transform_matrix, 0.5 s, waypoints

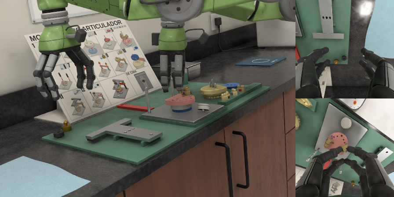R 453 179 100, 11 4 -99, -54 84 -3, 9, tips 18 -12 146, 18 13 146, -18 5 146, -18 -7 146. L 569 421 144, 0 0 -100, -2 100 0, 80, tips 18 48 147, 18 -48 147, -18 -48 147, -18 48 146. Base. Camera -199 929 327, 68 -68 -25, -72 -68 -13
right matrix: -0.836 -0.538 0.106 0.453 -0.537 0.843 0.038 0.179 -0.110 -0.025 -0.994 0.100; gripper: 0.009; thumb: 0.018 -0.012 0.146; index: 0.018 0.013 0.146; middle: -0.018 0.005 0.146; ring: -0.018 -0.007 0.146
left matrix: -1.000 -0.022 0.002 0.569 -0.022 1.000 -0.001 0.421 -0.002 -0.001 -1.000 0.144; gripper: 0.080; thumb: 0.018 0.048 0.147; index: 0.018 -0.048 0.147; middle: -0.018 -0.048 0.147; ring: -0.018 0.048 0.146
base: 0.000 0.000 0.000

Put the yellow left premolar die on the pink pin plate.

right matrix: -0.836 -0.538 0.107 0.455 -0.537 0.843 0.041 0.178 -0.112 -0.024 -0.993 0.090; gripper: 0.000; thumb: 0.018 -0.006 0.143; index: 0.018 0.005 0.142; middle: -0.018 -0.003 0.142; ring: -0.018 0.001 0.142
left gripper: 0.081; thumb: 0.018 0.047 0.146; index: 0.018 -0.049 0.147
